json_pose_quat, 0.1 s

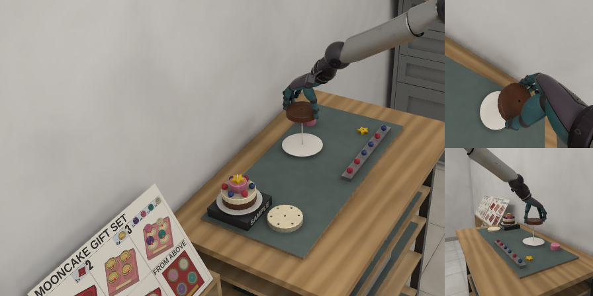R 727 84 145, 0 0 -100, 99 14 0, 87, tips 15 -3 124, 22 100 125, 4 99 125, -12 95 122, -28 95 107. Camera -394 1334 1191, 63 -52 -57, -68 -73 -8
{"arm": {"position": [0.727, 0.084, 0.145], "rotation": [0.000, 0.655, 0.756, 0.001], "gripper": 0.087, "thumb": [0.015, -0.003, 0.124], "index": [0.022, 0.100, 0.125], "middle": [0.004, 0.099, 0.125], "ring": [-0.012, 0.095, 0.122], "little": [-0.028, 0.095, 0.107]}}

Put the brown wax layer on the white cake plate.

{"arm": {"position": [0.726, 0.084, 0.129], "gripper": 0.073, "thumb": [0.015, 0.021, 0.125], "index": [0.021, 0.086, 0.127], "middle": [0.004, 0.091, 0.125], "ring": [-0.012, 0.092, 0.122]}}
